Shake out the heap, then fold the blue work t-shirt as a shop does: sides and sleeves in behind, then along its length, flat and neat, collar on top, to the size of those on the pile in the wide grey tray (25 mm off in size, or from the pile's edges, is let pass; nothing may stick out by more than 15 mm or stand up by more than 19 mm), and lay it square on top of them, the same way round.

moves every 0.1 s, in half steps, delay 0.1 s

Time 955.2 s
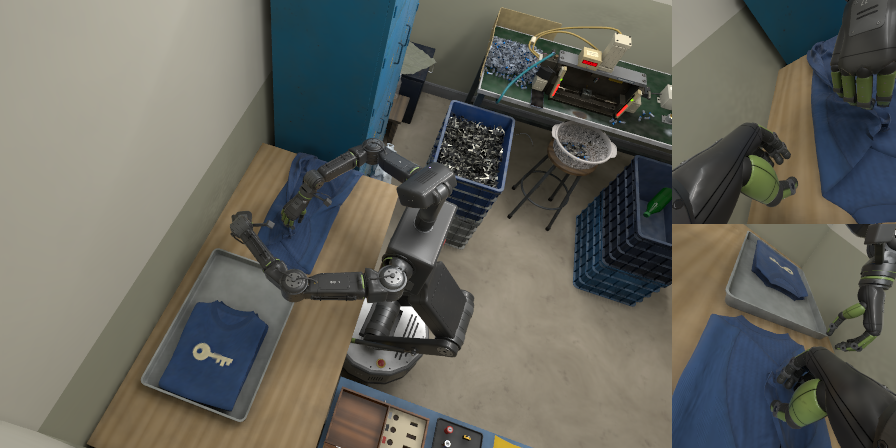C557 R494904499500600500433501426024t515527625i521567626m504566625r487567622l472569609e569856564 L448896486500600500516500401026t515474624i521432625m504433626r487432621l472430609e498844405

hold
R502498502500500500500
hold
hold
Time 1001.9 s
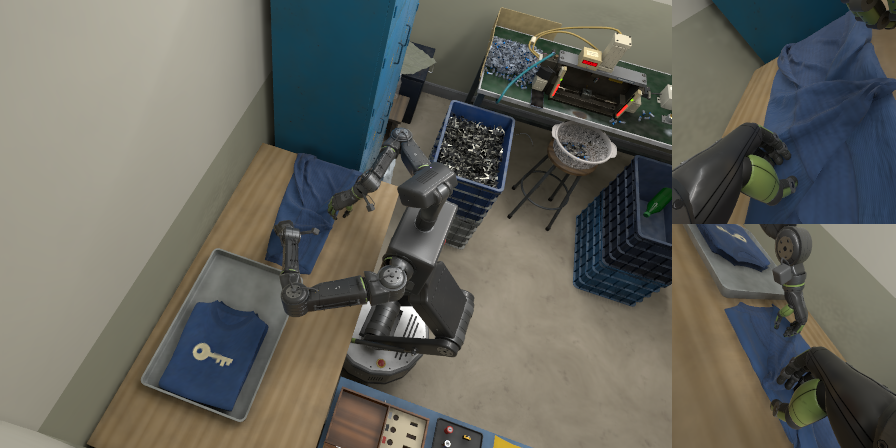C557 R540897511500600500402500480023t515528624i521565626m504566626r487566621l472568609e601855583 L487917492500600500525500403024t515473624i521434625m504433625r487433622l472431609e500848395

L483496497500506502500
L481498497500506500500
L481500497500506500500
L481500497500508500500
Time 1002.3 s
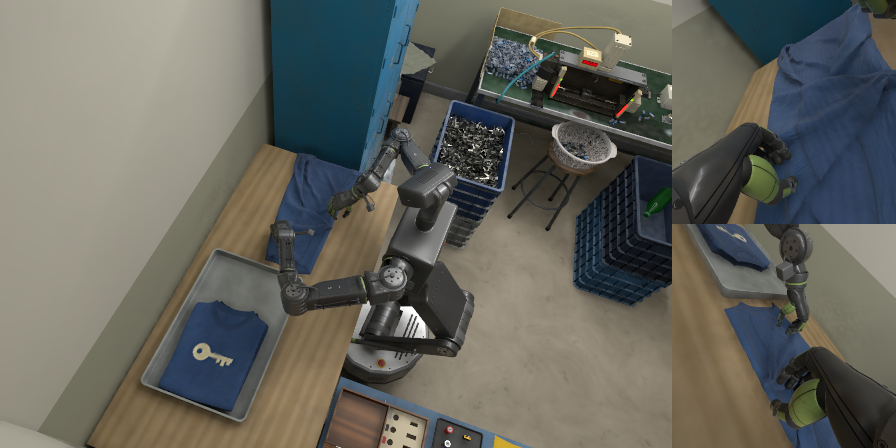C557 R540897511500600500402500480023t515528624i521565626m504566626r487566621l472568609e601855583 L482917491500600500520500402024t515473624i521434625m504433625r487433622l472431609e500848396

L481498495500508500500
L481496495500506500500
L483498497500506500500
L483498497500506500500
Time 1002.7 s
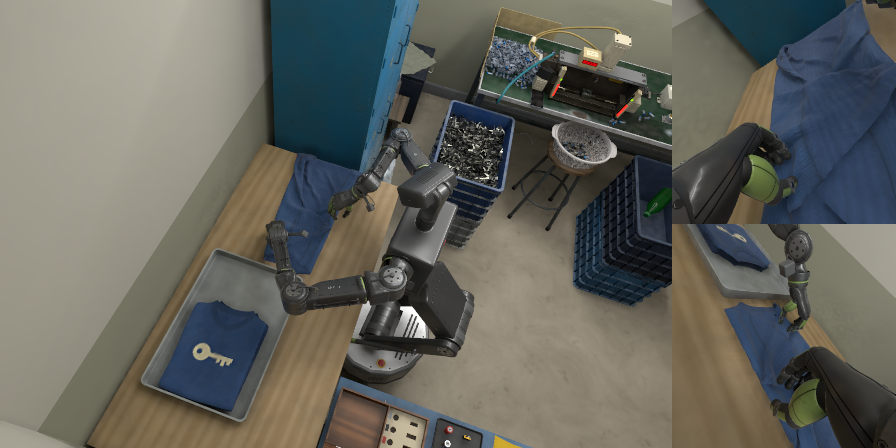C557 R540897511500600500402500480023t515528624i521565626m504566626r487566621l472568609e601855583 L478917491500600500515500401024t515473624i521434625m504433625r487433622l472431609e500849396

L481498497500506500500
L487498498
L496498499
hold
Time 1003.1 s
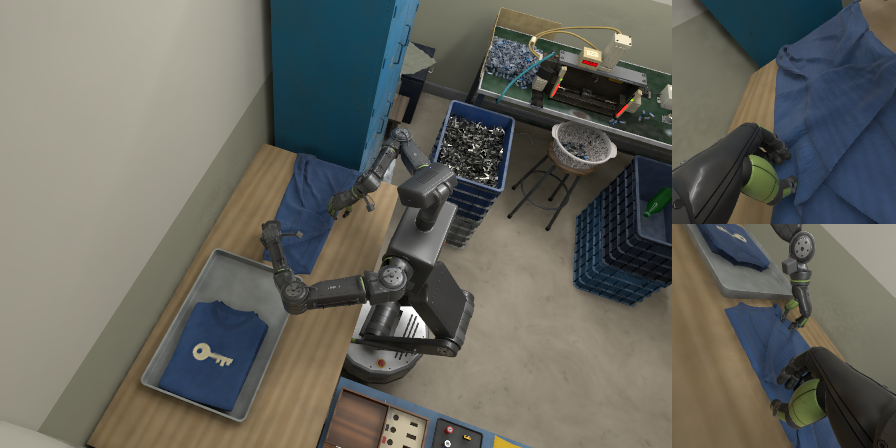C557 R540897511500600500402500480023t515528624i521565626m504566626r487566621l472568609e601855583 L475917490500600500512500401024t515473624i521434625m504433625r487433622l472431609e500850397

hold
hold
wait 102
R502498534500508500500t500498500i500502500m500502500r500502500l500502500e530484509 L502484498t500503500i500497500m500497500r500497500l500497500
R501498571502516500500 L502468498
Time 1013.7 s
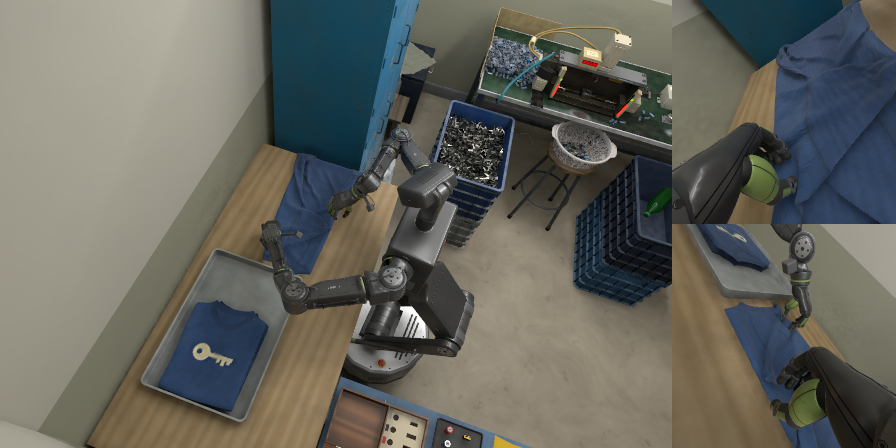C557 R540897511500600500402500480023t515528624i521565626m504566626r487566621l472568609e604854584 L475917490500600500512500401024t515473624i521434625m504433625r487433622l472431609e500850397

R501498587502520500500 L502460500m500498500
R503500583500520500500 L508462501500502500500e498476498
R504498568500514500500 L534474506500504500500
R506498554500510500500 L561484513500504502500
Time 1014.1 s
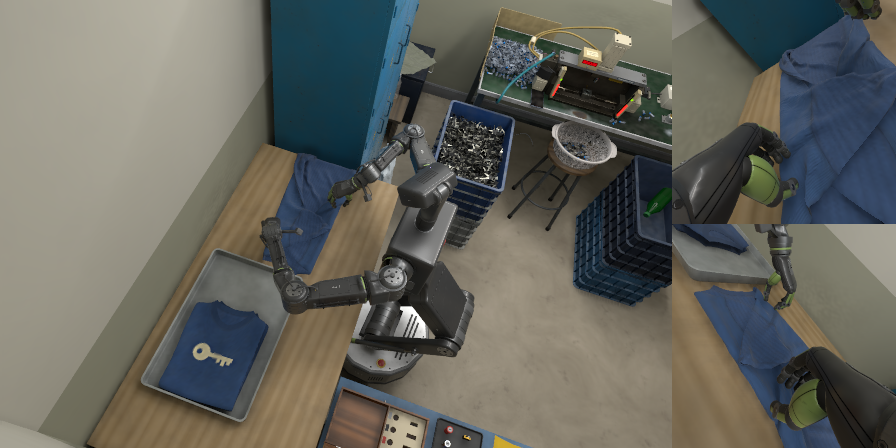C557 R540897529500600500400500495026t515526624i521567626m504568626r487568621l472570609e618850587 L476909491500600500511500401030t515475624i521431625m504431625r487430622l472429609e499845396

R506498546500508500500 L577488519500506500500
R508498545500508500500 L578488518500506500500
R508498543502508500500 L577490519500506500500
R508498545502508500500 L577488519502506500500
